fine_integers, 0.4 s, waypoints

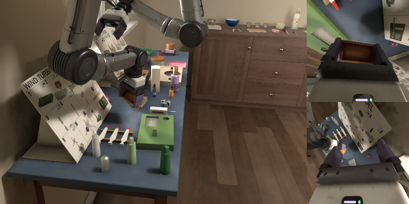R 281 -133 333, 13 75 -65, 99 -17 0, 94. L 130 -36 112, 14 -5 -99, 92 -37 15, 80. Base. Camera -332 881 581, 33 -84 -43, -92 -38 3
28129,-13326,33326,-18738,-15722,-8595,9400,12996,-3619,11176,24991,16869,1327,7961,0,0,0

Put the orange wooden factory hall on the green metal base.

28127,-13341,33326,-18742,-15724,-8593,9400,10743,-3624,12531,21597,22267,-1489,6973,-2,-15,1
